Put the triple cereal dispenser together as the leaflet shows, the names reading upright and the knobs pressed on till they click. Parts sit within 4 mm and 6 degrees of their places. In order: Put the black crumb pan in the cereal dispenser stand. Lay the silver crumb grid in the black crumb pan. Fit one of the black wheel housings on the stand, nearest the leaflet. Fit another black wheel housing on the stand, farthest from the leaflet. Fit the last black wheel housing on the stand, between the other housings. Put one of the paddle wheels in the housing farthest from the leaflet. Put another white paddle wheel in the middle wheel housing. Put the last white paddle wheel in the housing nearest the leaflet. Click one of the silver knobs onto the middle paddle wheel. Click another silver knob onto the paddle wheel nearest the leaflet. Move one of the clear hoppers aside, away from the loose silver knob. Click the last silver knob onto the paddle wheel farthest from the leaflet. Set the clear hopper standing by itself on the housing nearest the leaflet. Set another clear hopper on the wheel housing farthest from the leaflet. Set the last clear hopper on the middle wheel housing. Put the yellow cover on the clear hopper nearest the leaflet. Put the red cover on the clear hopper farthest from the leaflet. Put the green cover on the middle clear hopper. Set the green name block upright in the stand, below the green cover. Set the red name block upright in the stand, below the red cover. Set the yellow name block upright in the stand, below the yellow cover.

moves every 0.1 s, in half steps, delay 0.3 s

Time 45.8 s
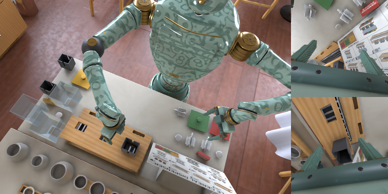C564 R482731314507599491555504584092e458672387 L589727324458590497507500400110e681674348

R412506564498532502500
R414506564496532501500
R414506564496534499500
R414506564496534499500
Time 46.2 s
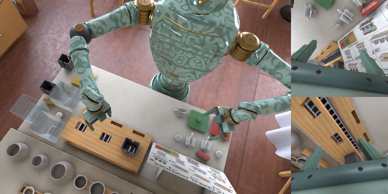C564 R462732328504599486574506567092e444671404 L589727324458590497507500400110e681674348

R414506562496532499500
R414504562496532499500
R414504562494532499500
R416506562494532499500
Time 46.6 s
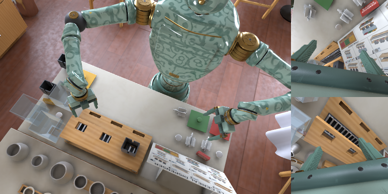C564 R443734341500598482588508546092e435671421 L589727324458590497507500400110e681674348

R414506564494534499500
R414504562492534499500
R414504562492532497500
R414504562492530497500
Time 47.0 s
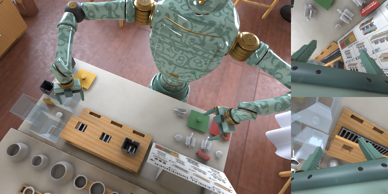C564 R423735355497598478597508523092e432673437 L589727324458590497507500400110e681674348

R414506562492532497500
R414506562492532497500
R414510562492532497500
R416520560490532497500
